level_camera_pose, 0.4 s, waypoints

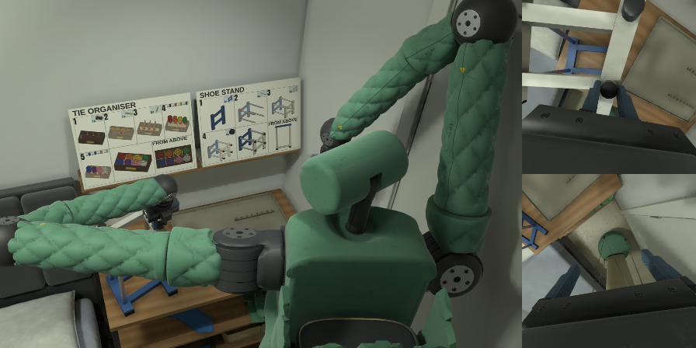R 260 998 1143, 0 100 0, 100 0 4, 110. L -265 1272 1239, -15 97 20, 80 0 60, 29. Base. Camera 1579, 4 64 77, 100 -7 0
R565750536500600500600500504110 L434818560485597520580500560029 B500500500

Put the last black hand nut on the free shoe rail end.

L434818560485597520580500560040
